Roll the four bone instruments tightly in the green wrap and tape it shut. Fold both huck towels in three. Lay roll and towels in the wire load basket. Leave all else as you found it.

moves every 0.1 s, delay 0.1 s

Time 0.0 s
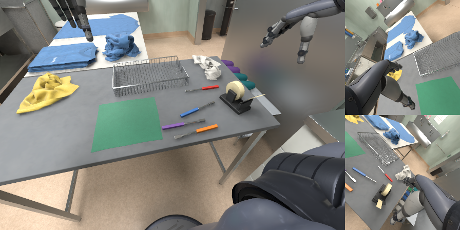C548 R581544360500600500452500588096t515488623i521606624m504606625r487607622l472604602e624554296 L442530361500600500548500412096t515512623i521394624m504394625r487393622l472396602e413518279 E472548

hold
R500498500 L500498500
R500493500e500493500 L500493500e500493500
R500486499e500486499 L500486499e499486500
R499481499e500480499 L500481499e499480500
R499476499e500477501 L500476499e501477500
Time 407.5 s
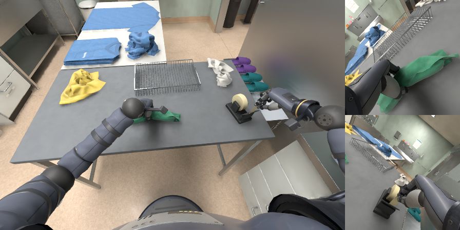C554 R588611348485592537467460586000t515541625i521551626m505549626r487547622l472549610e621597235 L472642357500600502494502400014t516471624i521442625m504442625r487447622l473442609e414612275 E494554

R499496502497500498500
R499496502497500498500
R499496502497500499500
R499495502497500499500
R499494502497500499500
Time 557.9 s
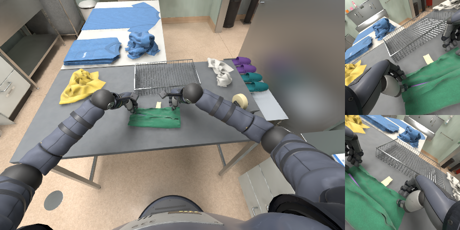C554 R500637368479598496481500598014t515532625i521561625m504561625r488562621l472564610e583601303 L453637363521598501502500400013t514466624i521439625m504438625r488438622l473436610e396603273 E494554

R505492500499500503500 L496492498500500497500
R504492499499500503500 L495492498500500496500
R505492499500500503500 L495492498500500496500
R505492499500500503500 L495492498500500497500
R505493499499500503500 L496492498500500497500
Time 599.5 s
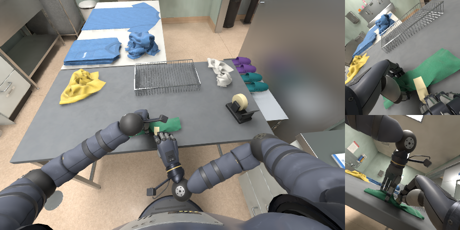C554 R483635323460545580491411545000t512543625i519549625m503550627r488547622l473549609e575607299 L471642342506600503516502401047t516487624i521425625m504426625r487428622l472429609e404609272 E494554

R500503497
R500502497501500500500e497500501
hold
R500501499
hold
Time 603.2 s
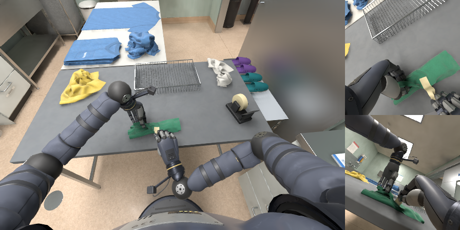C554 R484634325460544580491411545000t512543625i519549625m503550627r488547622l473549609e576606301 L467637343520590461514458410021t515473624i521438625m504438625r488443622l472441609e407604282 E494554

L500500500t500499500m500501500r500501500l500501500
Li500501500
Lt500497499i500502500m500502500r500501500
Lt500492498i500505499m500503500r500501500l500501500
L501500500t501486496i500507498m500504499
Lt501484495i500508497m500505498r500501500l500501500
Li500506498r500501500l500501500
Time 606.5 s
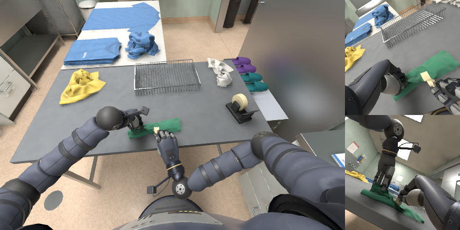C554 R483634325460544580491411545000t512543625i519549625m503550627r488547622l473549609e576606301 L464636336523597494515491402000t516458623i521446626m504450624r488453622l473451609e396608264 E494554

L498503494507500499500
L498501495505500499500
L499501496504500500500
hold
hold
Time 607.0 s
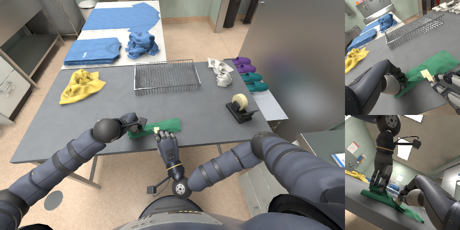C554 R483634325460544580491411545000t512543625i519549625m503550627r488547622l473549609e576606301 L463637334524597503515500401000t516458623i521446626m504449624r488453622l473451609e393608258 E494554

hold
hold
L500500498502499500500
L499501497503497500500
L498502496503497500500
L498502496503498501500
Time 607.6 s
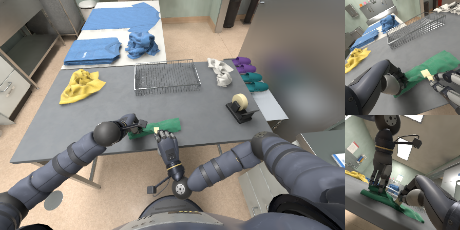C554 R483634325460544580491411545000t512543625i519549625m503550627r488547622l473549609e576606301 L463637333524597507518503402000t516458623i521446626m504449624r488453622l473451609e393609256 E494554

L498502496503498501500
L499502496503498500500
L499501497502498500500
hold
hold
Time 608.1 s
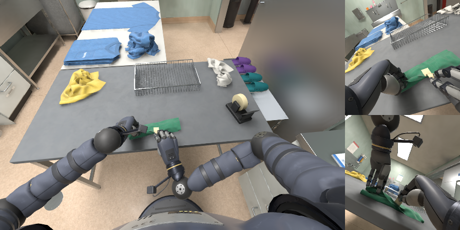C554 R483634325460544580491411545000t512543625i519549625m503550627r488547622l473549609e576606301 L462638332523597512521507403000t516458623i521446626m504449624r488453622l473451609e393610253 E494554

hold
Lt501490496i499509496m500502499r500499500l499499500
L500501500499501501500t500498499i499502498m500497500r500493500l498493501
Lt499507501i500495499m500491501r500491500l499490500
Lt499511502i500492500m500489501r500488500l500488500
Lt499512502i500492500m500491500r500490500
Lt500506501m500496500r500493500l500494500
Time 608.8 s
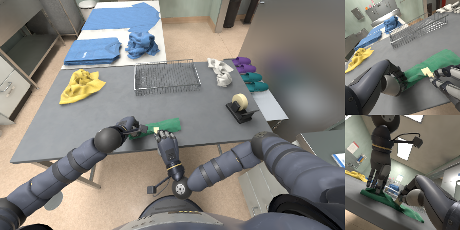C554 R483634325460544580491411545000t512543625i519549625m503550627r488547622l473549609e576606301 L462638332522597511520506402010t515465624i521440625m504440625r488442622l472440610e393609254 E494554

Li500499500l501497500
hold
hold
L500499499
L499499497501499500500
L497499496
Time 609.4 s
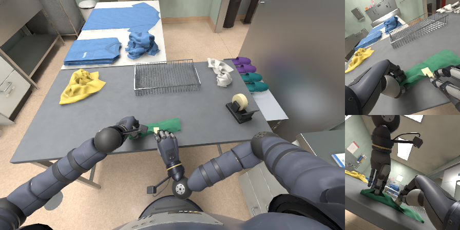C554 R483634325460544580491411545000t512543625i519549625m503550627r488547622l473549609e576606301 L462638331522597511520507402016t515469624i521438625m504438625r488437622l473436610e393609253 E494554

L497499495
L497499495
L496499495
L496498495
L495498496
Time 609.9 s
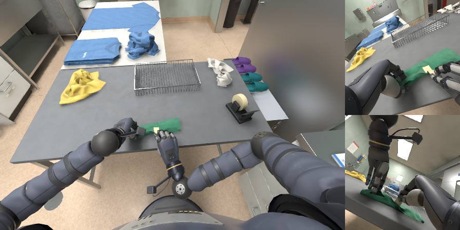C554 R483634325460544580491411545000t512543625i519549625m503550627r488547622l473549609e576606301 L460638329522597512521507403016t515469624i521438625m504438625r488437622l473436610e391608251 E494554

L495498496
L496498497
L497499498
L497499498
hold
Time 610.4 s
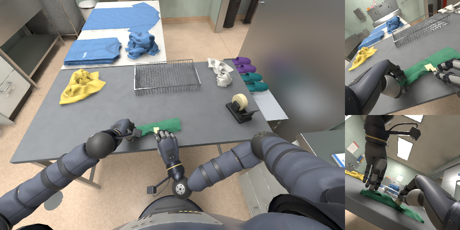C554 R483634325460544580491411545000t512543625i519549625m503550627r488547622l473549609e576606301 L458637327522597512521507403016t515469624i521438625m504438625r488437622l473436610e388607249 E494554

hold
Lt500501500i500499500m500499500r500499500l500499500
L499499501499500500500t500509500i500491500m500491500r500491500l500491500
L497497502498500500500t500517500i500482500m500482500r500487500l499484500
L496496503498499500500t500521500i500479500r500481500l499480500
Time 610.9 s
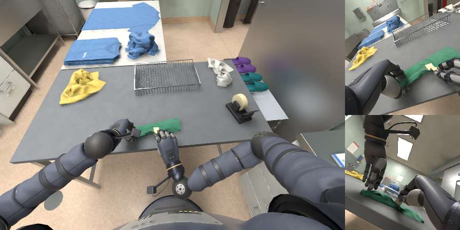C554 R483634325460544580491411545000t512543625i519549625m503550627r488547622l473549609e576606301 L457636327522597511521506402032t515477625i521429625m504429625r487430622l472427610e388606250 E494554

L496495503498499500500m500485500r500485500l500485499
L496494503497499501500r500490500l501493499
L495493504497499501500l501497500
L495494504497499501500m500499500
L495495504497499501500
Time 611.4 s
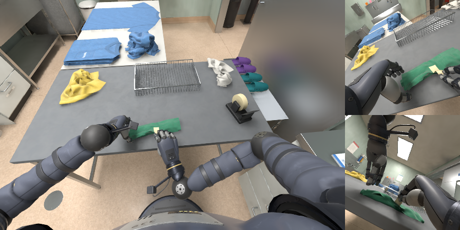C554 R483634325460544580491411545000t512543625i519549625m503550627r488547622l473549609e576606301 L455633329521598506523501403062t515492624i521415625m504415625r487414622l472411609e388605253 E494554

L496497505l500500499
L496498506499499500500l500501500
L496498506
L497499506l500500499
L498500505l500500499
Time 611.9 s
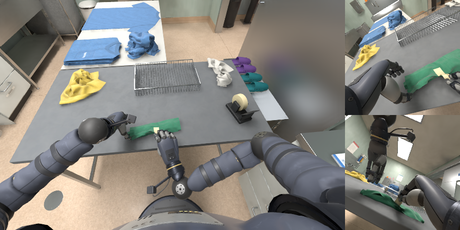C554 R483634325460544580491411545000t512543625i519549625m503550627r488547622l473549609e576606301 L453632332520598505524499403062t515492624i521415625m504415625r487414622l473416611e388604255 E494554

L498500504l499496499
L499500502
hold
Ll500499499
hold
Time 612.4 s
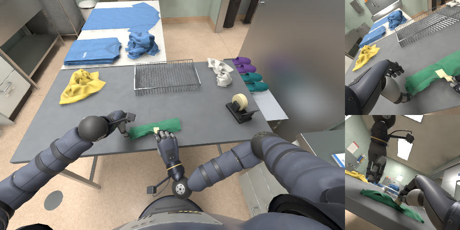C554 R483634325460544580491411545000t512543625i519549625m503550627r488547622l473549609e576606301 L452632333520598505524500403062t515492624i521415625m504415625r487414622l473415610e388604256 E494554

Lt500503500i500497500m500497500r500497500l499494498
L501502500500501501500l499493498
L503505499500502503500
L504507500500504504500l499495499
L504508500500505505500
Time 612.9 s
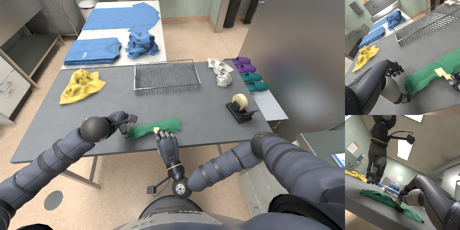C554 R483634325460544580491411545000t512543625i519549625m503550627r488547622l473549609e576606301 L453634333517598504521500402068t515495624i521412625m504412625r487412622l473412610e389605256 E494554

L504508500499505506500
L505509500499504505500
L504511499499503504500
L503512499e501500501
L502511500500501501500
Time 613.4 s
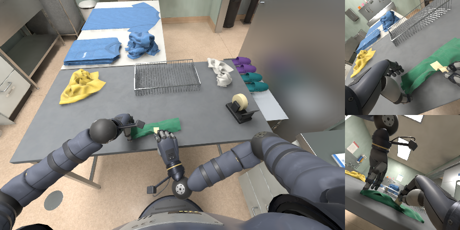C554 R483634325460544580491411545000t512543625i519549625m503550627r488547622l473549609e576606301 L455639333509600502515500401068t515495624i521412625m504412625r487412622l472409609e390606258 E494554

L501509500
hold
L500501500
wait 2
L500500500
L500501500
L500501500499500500500
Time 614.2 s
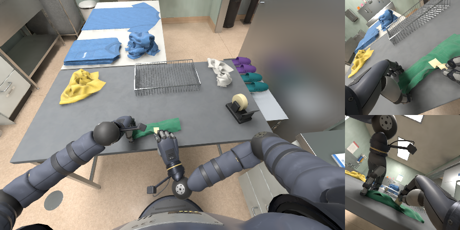C554 R483634325460544580491411545000t512543625i519549625m503550627r488547622l473549609e576606301 L455642333509600502514500401068t515495624i521412625m504412625r487412622l472409609e391606258 E494554

L500502500
hold
L501502500
L501503500
hold
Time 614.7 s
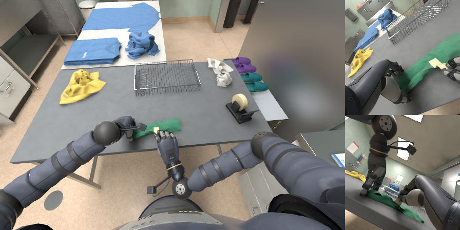C554 R483634325460544580491411545000t512543625i519549625m503550627r488547622l473549609e576606301 L455643333509600501514500401068t515495624i521412625m504412625r487412622l472409609e391606258 E494554

Lm500499501
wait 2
Lt500495500i500505500m500505500r500504500l500506501
hold
Lt500495500i500505500r500505500l500506500
Lt500496500i500505500m500505500r500505500l500504500
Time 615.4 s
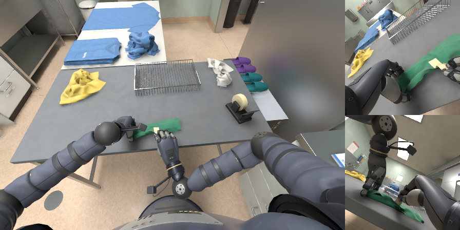C554 R483634325460544580491411545000t512543625i519549625m503550627r488547622l473549609e576606301 L455643333508600502514501401060t515490624i521417625m504415625r487415622l472416610e391606258 E494554

Lt500496500i500505500r500505500l500504500
Lt500496500i500505500m500505501r500505500l500505500
Lt500496500i500505500m500504501r500505500
L500503499t500496500i500505500m500505501r500505500l500504500
Lt500496500i500505500m500505500r500505500l500504500
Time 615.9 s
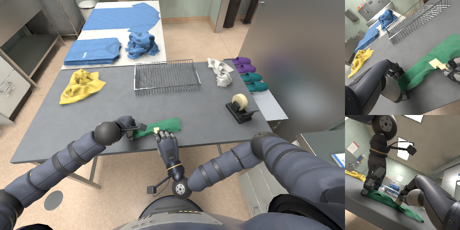C554 R483634325460544580491411545000t512543625i519549625m503550627r488547622l473549609e576606301 L455643333509600502514501401049t515485624i521424625m504419625r487423622l472422609e391606258 E494554

Lt500496500i500505500m500505500r500506500l500504500
L500503498t500496500i500505500m500505500r500506500l500504500
Lt500496500i500505500m500505500r500506500l500505500
Lt500496500i500505500r500506500l500505500
L500502499t500496500i500505500m500505500r500506500l500505500
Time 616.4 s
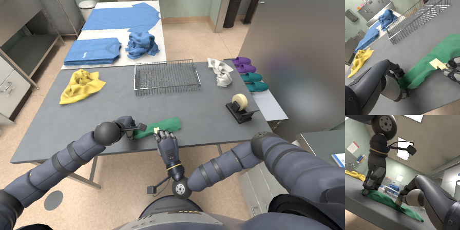C554 R483634325460544580491411545000t512543625i519549625m503550627r488547622l473549609e576606301 L455643333509600502514501401037t515479624i521430626m504424625r487432622l472429609e391606258 E494554

Lt500495500i500506500r500506500l500505500
Lt500495500i500506500m500504501r500506500l500506500
Lt500495500i500506500m500504501r500506500l501506500
Lt500495500i500506500m500504501r500506500l501506500
Lt500495500i500507500m500505500r500506500l500506500
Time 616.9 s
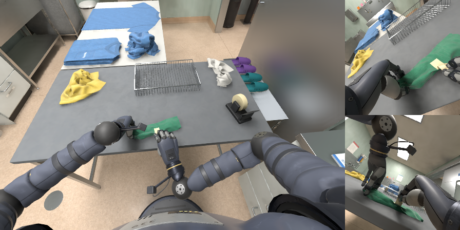C554 R483634325460544580491411545000t512543625i519549625m503550627r488547622l473549609e576606301 L455643333509600502514500401025t515473625i521438626m504428625r487442622l473438609e391606258 E494554

Lt500495500i500507500m500505500r500506500l500506500
Lt500494500i500508499m500505500r500506499l500506500
Lt500494500i500508499m500505500r500506499l500506500
Lt500493499i500508498m500505500r500506500l500506500
Lt500493499i500508498m500505500l500506500
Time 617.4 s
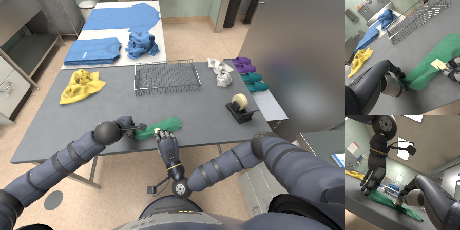C554 R483634325460544580491411545000t512543625i519549625m503550627r488547622l473549609e576606301 L455643333509600501514500401011t515467625i522446626m504436625r487451622l472447610e391606258 E494554

Lt500492499i500507498m500504500
Lm500504501
Lt500498499i499501499m500504500
Lm500504500
L500502499m500505500
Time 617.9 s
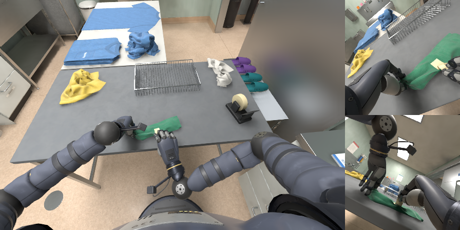C554 R483634325460544580491411545000t512543625i519549625m503550627r488547622l473549609e576606301 L455643333509600501514500401005t515465625i521448626m504442625r487453622l472451610e391606258 E494554

Li500501500
L500502499m500504501
Li500501500m500504501
Lm500504501
Lm500505500
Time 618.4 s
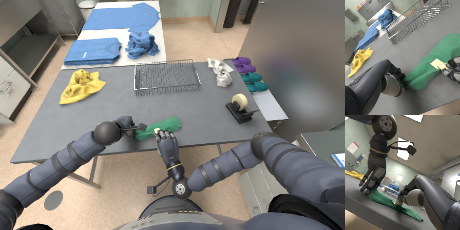C554 R483634325460544580491411545000t512543625i519549625m503550627r488547622l473549609e576606301 L455643333509600501514500401003t515465625i521447626m504449625r487453622l472451610e391606258 E494554

Lm500505500
Lt501493498i499505498m500500499
Lt501487496i499508497m500500499
Lt501482494i499510496m500501498
L500501500
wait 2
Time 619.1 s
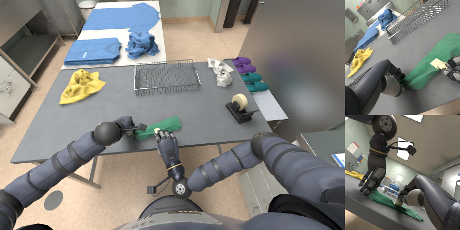C554 R483634325460544580491411545000t512543625i519549625m503550627r488547622l473549609e576606301 L455643333509600501514500401000t515464624i521448626m504450624r487453622l472451610e391606258 E494554

L500502500
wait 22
Lt502477492i498513495m500505498
Lt503474490i498515494m501506498
Lt503474489
Lt503474489i500517493m501506497
Lt503474489
